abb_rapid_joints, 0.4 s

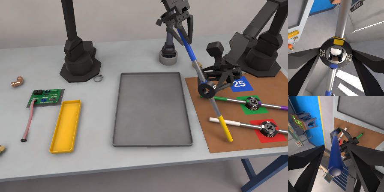R joints 65 12 64 -13 66 -43, 325 0 324, 45 46 -77, -79 -19 -58, 48. L joints 55 13 126 20 -53 -46, 405 80 189, 78 -63 4, 51 67 55, 59. Camera 839 -132 647, -67 -1 -75, 2 100 -2
T_ROB_R: MoveAbsJ [65.2,12.5,63.6,-13.4,66.1,-43.4], vmax, fine, tool0;
T_ROB_R: g_MoveTo 47.9;
T_ROB_L: MoveAbsJ [54.6,13.0,126.2,19.9,-53.3,-46.0], vmax, fine, tool0;
T_ROB_L: g_MoveTo 59.4;

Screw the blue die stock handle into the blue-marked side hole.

T_ROB_R: MoveAbsJ [65.2,12.4,63.6,-13.2,67.0,-92.3], vmax, fine, tool0;
T_ROB_L: g_MoveTo 49.4;
